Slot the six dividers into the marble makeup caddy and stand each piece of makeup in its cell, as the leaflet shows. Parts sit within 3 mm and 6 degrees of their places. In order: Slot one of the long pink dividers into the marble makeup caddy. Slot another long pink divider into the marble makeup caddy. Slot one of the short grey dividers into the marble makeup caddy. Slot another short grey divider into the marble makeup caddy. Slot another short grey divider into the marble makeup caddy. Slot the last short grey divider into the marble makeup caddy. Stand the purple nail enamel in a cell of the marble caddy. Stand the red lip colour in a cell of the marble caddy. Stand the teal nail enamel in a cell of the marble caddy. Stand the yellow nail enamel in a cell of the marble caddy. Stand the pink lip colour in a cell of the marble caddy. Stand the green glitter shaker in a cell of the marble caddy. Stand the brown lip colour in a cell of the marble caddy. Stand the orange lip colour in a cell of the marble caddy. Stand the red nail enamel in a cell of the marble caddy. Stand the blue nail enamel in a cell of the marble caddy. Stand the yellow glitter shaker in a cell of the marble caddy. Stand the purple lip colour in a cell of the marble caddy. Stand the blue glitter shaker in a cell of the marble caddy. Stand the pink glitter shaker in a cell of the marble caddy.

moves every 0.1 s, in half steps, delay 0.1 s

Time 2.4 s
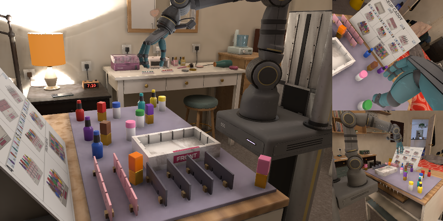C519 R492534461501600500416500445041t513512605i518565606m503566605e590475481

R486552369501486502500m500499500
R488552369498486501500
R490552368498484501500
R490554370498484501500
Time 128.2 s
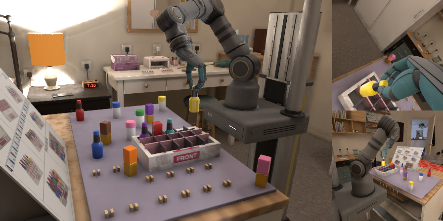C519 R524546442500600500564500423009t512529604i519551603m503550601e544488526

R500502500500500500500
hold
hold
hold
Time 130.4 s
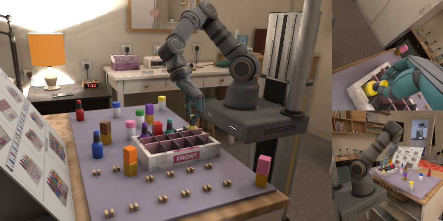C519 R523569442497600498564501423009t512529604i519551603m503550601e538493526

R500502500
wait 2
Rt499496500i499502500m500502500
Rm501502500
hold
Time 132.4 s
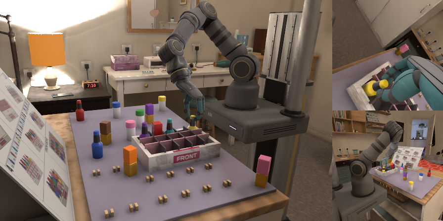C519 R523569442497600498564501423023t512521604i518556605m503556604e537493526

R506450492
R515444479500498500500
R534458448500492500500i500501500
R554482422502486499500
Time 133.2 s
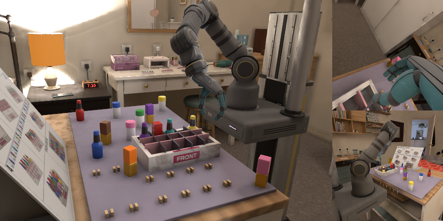C519 R536561423498600499572501431039t513513605i518565605m503565606e537492514

R571508394499478498500
R572508396499478498500
R570506397499478498500
R568506399499478498500
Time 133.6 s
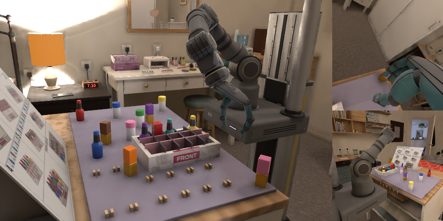C519 R548562405499600500581501442039t513513605i518565605m503565606e534498496

R560510407499482498500
R552516422500488500500
R536522447500494500500
R521524470
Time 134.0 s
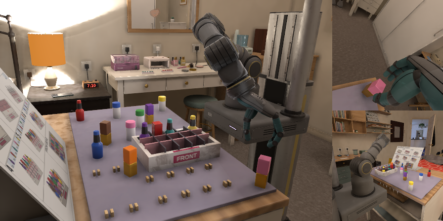C519 R559565389500600501587500450039t513513605i518565605m503565606e536506478

R507518488
hold
hold
hold
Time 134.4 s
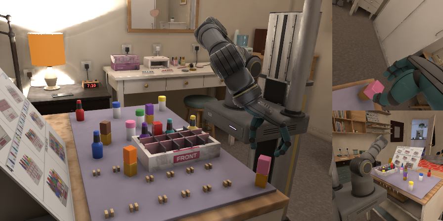C519 R561568386500600500587500451039t513513605i518565605m503565606e538509474

R499498502
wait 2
R498512499500502500500
R495524497500504500500
R495534497
R498532499
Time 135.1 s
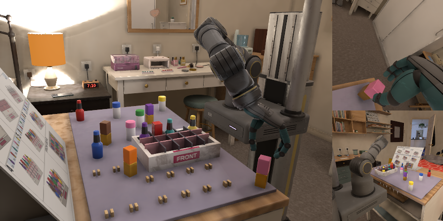C519 R560569386500600500587500450039t513513605i518565605m503565606e537509474

R498522501
hold
R499502502
hold
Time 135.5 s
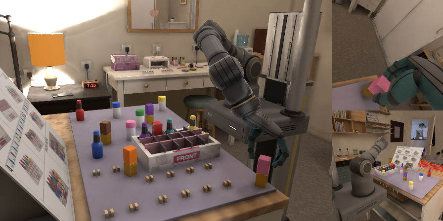C519 R560574386500600500586500449039t513513605i518565605m503565606e537511473

hold
Rt500506500i501498501m500498501
Rt500505501m499498501
Rt500505500
Rt500506500i501498501m500498501
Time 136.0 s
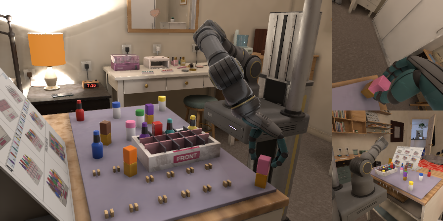C519 R560574386500600500586500449034t513518605i519563606m503564606e537511473

Rt500507500m500498501
Rt501506500i500498501m500498501
Rt501506499i500498500m500497500
Rt501507499i500497500m500496500
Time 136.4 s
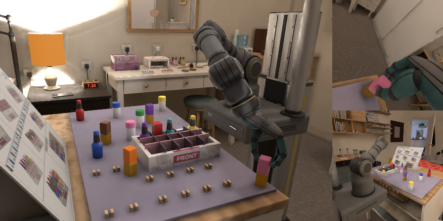C519 R560574386500600500586500449025t513524605i519562607m503561608e537511473

Rt501507499i500496500m500496499
Rt500507499i499496500m500495499
Rt499507499
hold
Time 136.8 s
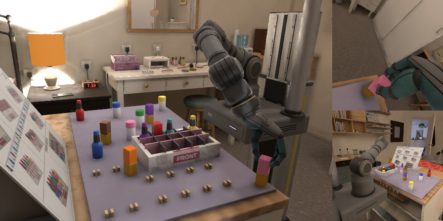C519 R560574386500600500586500449022t514526605i519561608m503560608e537511473

Rt499508498
R499496502
R497484503
R494468508500502500500
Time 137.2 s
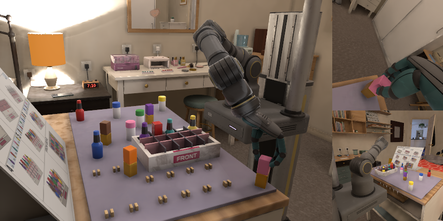C519 R560574386500600500586500449021t513527606i519561608m502560608e537511473

R479454524498506501500
R464448543498512501500
R443448565500520500500
R428452581499528498500
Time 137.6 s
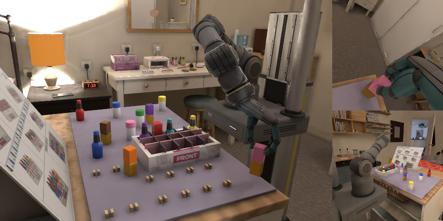C519 R556566390499600499584500445021t513527605i519561608m502560608e536506478

R421456591501532498500
R419458594500534500500
R419458594502534499500
R419458594502534499500
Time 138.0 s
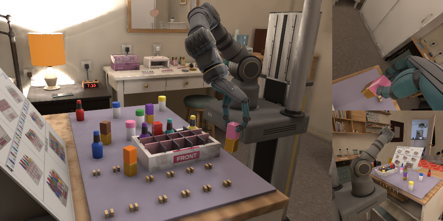C519 R543559405500600499572500431021t513527605i519561608m502560608e535497495

R417458594502534499500e524464591
R417458594502534499500e530470583
R417458592500534500500e535472576
R420460589500532500500
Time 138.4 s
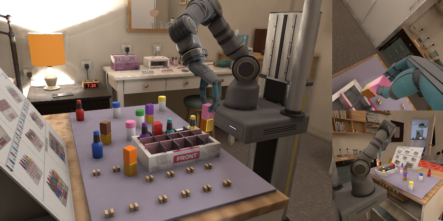C519 R529552421500600500556500417021t513527605i519561608m502560608e539490511

R427466583500526500500
R436476573502518499500
R454494552
R471510532
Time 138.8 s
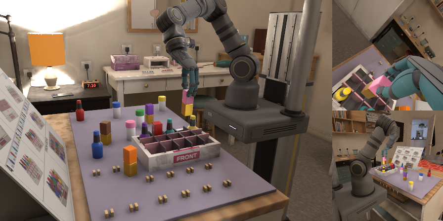C519 R517546435500600499543500410021t513527605i519561608m502560608e545486521

R486514516
hold
hold
hold
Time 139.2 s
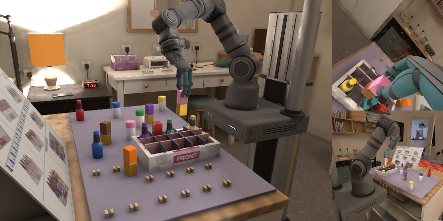C519 R514548438500600500543500410021t513527605i519561608m502560608e545487523

R498514499499498498500
R498532499498498494500
R496552501498496494500
R497564503
R498570501499498498500
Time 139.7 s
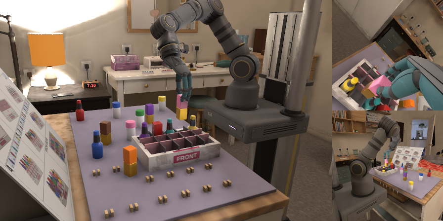C519 R514553438502600500544499410021t513527605i519561608m502560608e542489523

R500570500
R500564500
R499554502
R500540500
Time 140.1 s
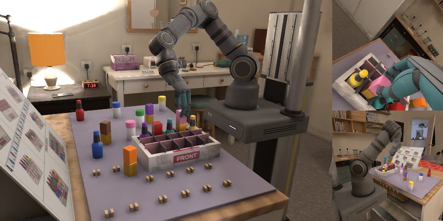C519 R514565438503600500545498410021t513527605i519561608m502560608e537493523

R500530500
R500516500
hold
hold
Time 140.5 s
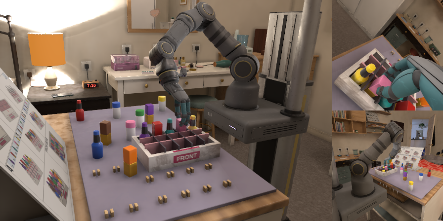C519 R514571438503600499545498410021t513527605i519561608m502560608e535495523

hold
Rt499497500i500502500m500503500
Rt500498500
Rt500499499i500502500
Rt500498499m500502500
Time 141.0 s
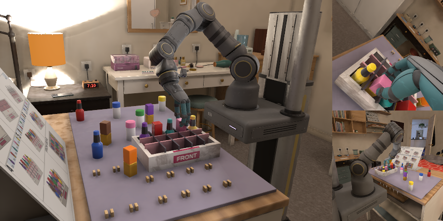C519 R514571438503600499544498410025t512525605i519562608m502562608e535495523

Rt499496500i500499500
Ri500502500m500502499
Rt499498500i499502500m501502500
Rm501502499
Rt499501499i499502499m501502499
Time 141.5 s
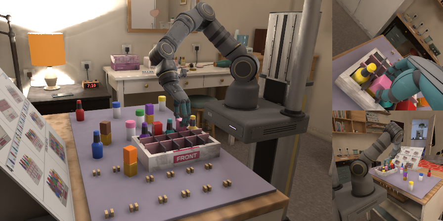C519 R514571438503600499544498410031t512521605i518564608m503565607e535495523

hold
Ri500502500
Ri500502499m500499499
Ri500502499m500499499
R500496500t502494500i500496498m500496499
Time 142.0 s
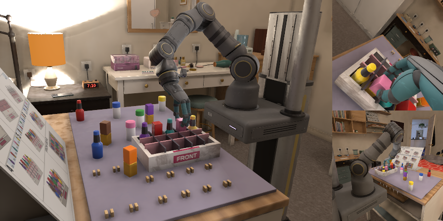C519 R514571438503600499544498410031t511522604i518566607m504566606e535495523

R500482500t502489500i500501499m500502500
R497464503t501489500i500503499m500504500
R486450516i500504500
R471448532500504500500t500496500
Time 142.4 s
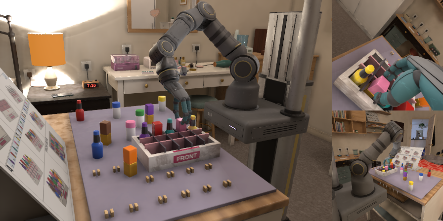C519 R514568438503600499544498410041t513514604i518567605m504566605e536494523

R446466560500510500500
R426488582501518502500
R410504598501524502500
R407510603501526502500
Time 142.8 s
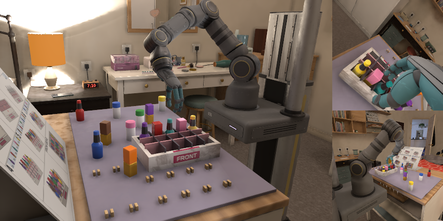C519 R507562446502600499540498408046t512510604i518569605m504569605e539492527

R405512604501526502500
R407512601503524503500
R415514593503522503500
R426518582503518503500
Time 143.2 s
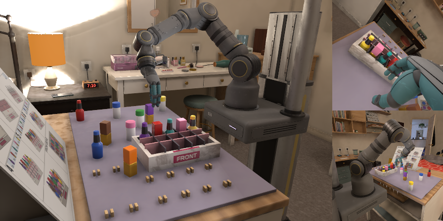C519 R490564464501600499525499403046t512510604i518569605m504569605e540494534

R449524557
R467528533
R485520514
R495510505500500500500
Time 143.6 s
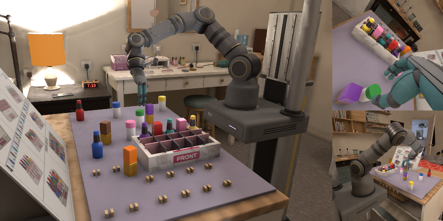C519 R480568475500600500518500402046t512510604i518569605m504569605e538498538

hold
R500500500
hold
R499502498
R499516498
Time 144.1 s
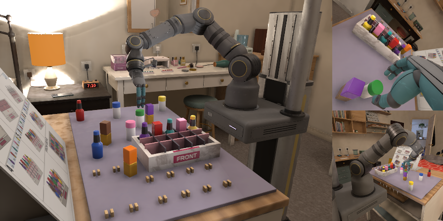C519 R480569476500600500518500402046t512510604i518569605m504569605e537499538

R497530497
R495540497
R498536499
R500524500
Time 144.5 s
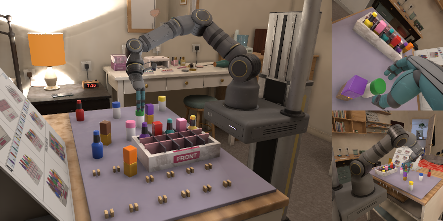C519 R479573476500600500518500402046t512510604i518569605m504569605e535500538

R500512500
hold
hold
hold
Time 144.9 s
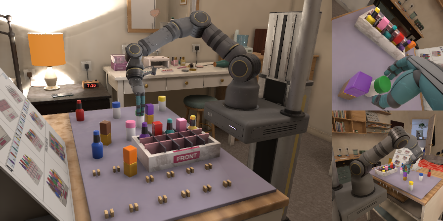C519 R479576476500600500518500402046t512510604i518569605m504569605e534502538

Rt501506500i500496500m500497500
Rt500505501i501498501m499498501
Ri502498501m499498501
Rt500504501i501498501m499498501
Rt500506500m500498501
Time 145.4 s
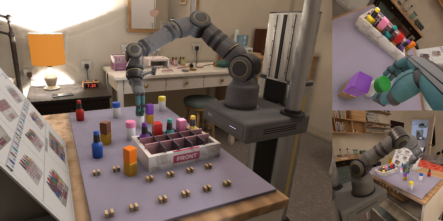C519 R479576476500600500518500402039t513515605i519566606m503566606e534502538

Rt501506500m500498501
Rt501506500i500498501m500498501
Rt501506500m500498501
Rt501506499i500498500m500498500
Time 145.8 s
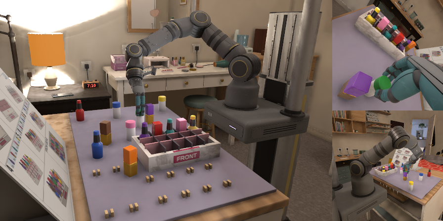C519 R479576476500600500518500402030t513522605i519564607m503564608e534502538

Rt501506499i500497500m500497500
Rt500507499m500497500
Rt499507498
Rt499507499i500498500m500497500
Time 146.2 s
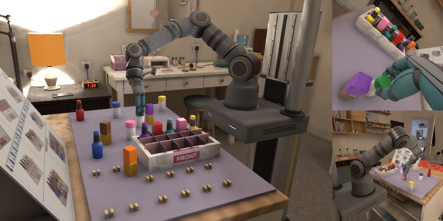C519 R479576476500600500518500402026t514525605i519564608m502563608e534502538

R500498500t499507499
R499484498i500497500
R503468495500502500500t500507498m501496499
R509446481500508500500
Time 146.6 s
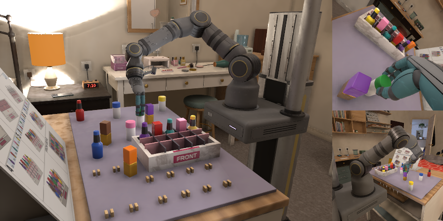C519 R479575475500600500518500402026t513526605i519564608m502563609e535502538

R519434464500518500500
R531432438500528500500
R543438420500536500500
R550446408500542500500
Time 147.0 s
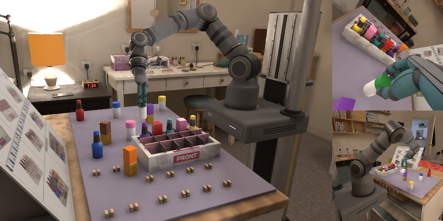C519 R483564468500600500507500400025t513526605i520564608m503563608e540495535

R553452403500544500500
R553456403500544500500
R554456401499544498500
R555456403498544501500
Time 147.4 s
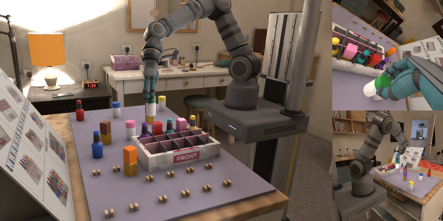C519 R492556452500600501481501402025t513526605i520564608m503563608e550484526

R555456403498544501500
R558456406498544501500
R558458408500542500500
R558476421500534500500
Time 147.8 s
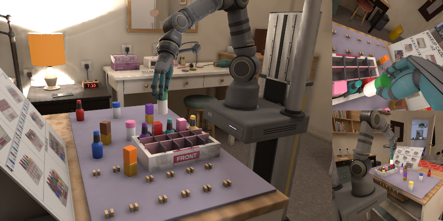C519 R502549435500600500455500410025t513526605i520564608m503563608e563478513

R552496437498526501500
R535516462
R520526480
R505522495
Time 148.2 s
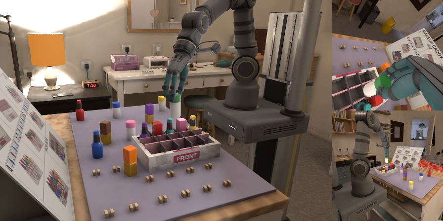C519 R510548425499600500443500418025t513526605i520564608m503563608e569477507

R500514500
hold
hold
hold
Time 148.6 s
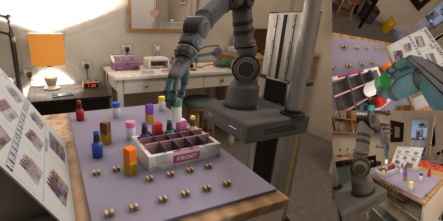C519 R510551424500600500443500418025t513526605i520564608m503563608e567477507

R499514504497500503500
R500530506493500504500
R502552508491500506500
R502564506
R501570504
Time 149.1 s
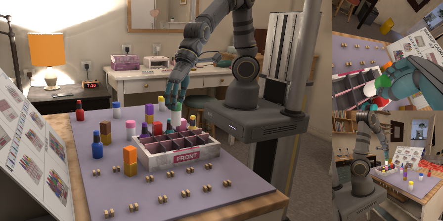C519 R510555425498600497443496418025t513526605i520564608m503563608e567477507

R501570502498500501500
R500564500
R500556500
R500542500
